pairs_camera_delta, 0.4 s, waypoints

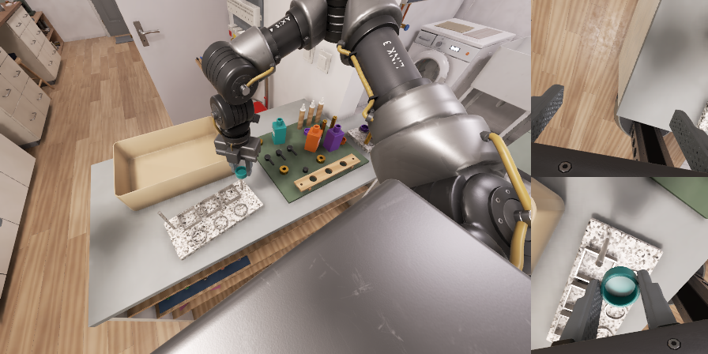R -72 -22 579, 0 60 80, 96 22 -16, 37. L -560 110 339, 0 60 80, 83 -45 34, 110. Base. Head -34 53. Camera 605, 0 -60 -80

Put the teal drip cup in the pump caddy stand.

R: position x=-59 y=+110 z=-1 rotation rx=-0.1 ry=-11.1 rz=-14.7 grip=-6 | L: position x=+0 y=-1 z=+0 | base forward=+0 left=+0 turn_left=+0.0
